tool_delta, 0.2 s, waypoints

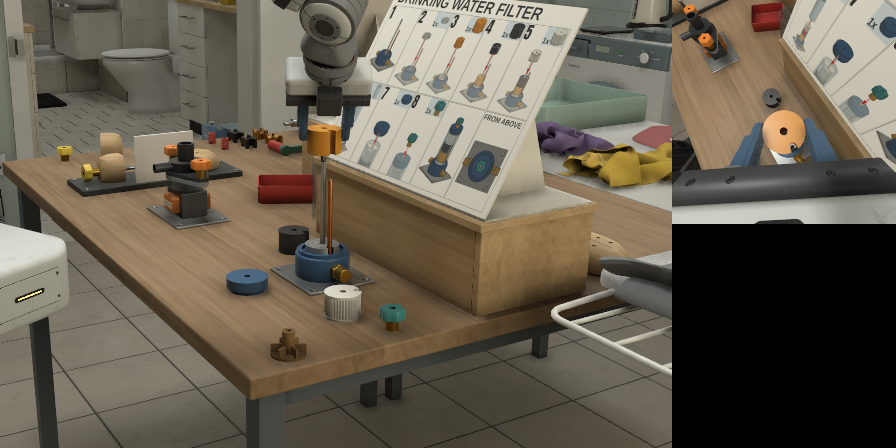R -12 277 1325, -5 80 60, 100 0 8, 48. Base. Camera 496, 0 30 95, 100 -1 0

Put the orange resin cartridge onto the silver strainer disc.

R499500501500500500489 B500500500
